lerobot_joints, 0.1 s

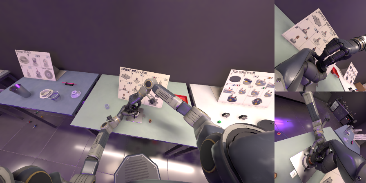R joints 31 48 -70 76 77 -78 -65, 465 -48 119, 0 -1 -100, -14 99 -1, 35, tips 15 22 124, 24 72 125, 6 72 125, -10 41 65, -22 40 59. L joints 26 4 -39 62 119 -48 -36, 465 -44 96, -1 -100 0, -100 1 0, 28, tips 16 -17 124, 16 -75 125, 7 -45 62, -10 -43 56, -22 -42 50. Torso joints 724. Base. Head -9 50. Camera 110 -12 731, 64 -10 -76, -15 -99 0
{"right_j1.pos": 31.1, "right_j2.pos": 48.1, "right_j3.pos": -70.0, "right_j4.pos": 75.9, "right_j5.pos": 77.4, "right_j6.pos": -78.3, "right_j7.pos": -65.4, "right_grip.pos": 37, "right_thumb_x.pos": 15.2, "right_thumb_y.pos": 21.5, "right_thumb_z.pos": 124.2, "right_index_x.pos": 23.6, "right_index_y.pos": 71.7, "right_index_z.pos": 125.3, "right_middle_x.pos": 6.2, "right_middle_y.pos": 72.2, "right_middle_z.pos": 125.5, "right_ring_x.pos": -10.2, "right_ring_y.pos": 40.7, "right_ring_z.pos": 65.3, "right_little_x.pos": -21.9, "right_little_y.pos": 39.8, "right_little_z.pos": 58.6, "left_j1.pos": 26.1, "left_j2.pos": 3.7, "left_j3.pos": -39.2, "left_j4.pos": 61.6, "left_j5.pos": 118.6, "left_j6.pos": -47.6, "left_j7.pos": -36.2, "left_grip.pos": 29, "left_thumb_x.pos": 15.6, "left_thumb_y.pos": -17.1, "left_thumb_z.pos": 124.2, "left_index_x.pos": 15.6, "left_index_y.pos": -74.5, "left_index_z.pos": 125.3, "left_middle_x.pos": 6.6, "left_middle_y.pos": -45.2, "left_middle_z.pos": 62.4, "left_ring_x.pos": -10.1, "left_ring_y.pos": -43.2, "left_ring_z.pos": 55.7, "left_little_x.pos": -21.7, "left_little_y.pos": -42.0, "left_little_z.pos": 50.4, "t1.pos": 723.7, "forward.pos": 0.0, "left.pos": 0.0, "turn_left.pos": 0.0, "pan.pos": -8.7, "tilt.pos": 49.8}

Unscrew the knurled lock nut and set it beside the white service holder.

{"right_j1.pos": 39.4, "right_j2.pos": 40.4, "right_j3.pos": -73.4, "right_j4.pos": 89.2, "right_j5.pos": 59.9, "right_j6.pos": -69.6, "right_j7.pos": -36.1, "right_grip.pos": 37, "right_thumb_x.pos": 15.4, "right_thumb_y.pos": 21.6, "right_thumb_z.pos": 124.2, "right_index_x.pos": 23.5, "right_index_y.pos": 71.6, "right_index_z.pos": 125.3, "right_middle_x.pos": 6.2, "right_middle_y.pos": 72.3, "right_middle_z.pos": 125.5, "right_ring_x.pos": -10.3, "right_ring_y.pos": 40.5, "right_ring_z.pos": 65.2, "right_little_x.pos": -20.9, "right_little_y.pos": 39.7, "right_little_z.pos": 59.4, "left_j1.pos": 26.1, "left_j2.pos": 3.7, "left_j3.pos": -39.2, "left_j4.pos": 61.8, "left_j5.pos": 118.4, "left_j6.pos": -47.5, "left_j7.pos": -36.0, "left_grip.pos": 13, "left_thumb_x.pos": 15.0, "left_thumb_y.pos": -35.0, "left_thumb_z.pos": 120.6, "left_index_x.pos": 16.4, "left_index_y.pos": -57.5, "left_index_z.pos": 122.2, "left_middle_x.pos": 6.6, "left_middle_y.pos": -44.4, "left_middle_z.pos": 62.9, "left_ring_x.pos": -10.2, "left_ring_y.pos": -43.5, "left_ring_z.pos": 55.6, "left_little_x.pos": -21.3, "left_little_y.pos": -42.0, "left_little_z.pos": 50.4, "t1.pos": 722.5, "forward.pos": 0.0, "left.pos": 0.0, "turn_left.pos": 0.0, "pan.pos": -8.7, "tilt.pos": 49.7}
